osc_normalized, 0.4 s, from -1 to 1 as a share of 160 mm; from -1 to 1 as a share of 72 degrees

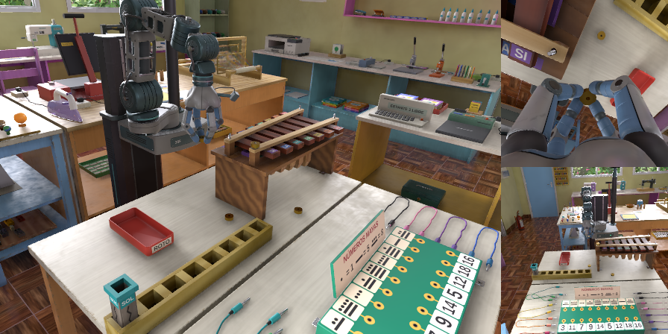R 458 -143 252, 0 0 -100, -32 -95 0, 21, tips 0 -16 156, 23 0 157, 0 24 157, -16 0 156. Base. Camera 1201 -846 642, -56 71 -44, 77 63 5

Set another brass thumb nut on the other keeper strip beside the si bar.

[0.206, 0.395, 0.166, -0.001, 0.002, 0.177, 0.92, 0.000, -0.008, 0.009, 0.000, 0.000, 0.000, 0.000, 0.000, 0.000, 0.000, 0.006, 0.000, 0.000, 0.000, 0.000]
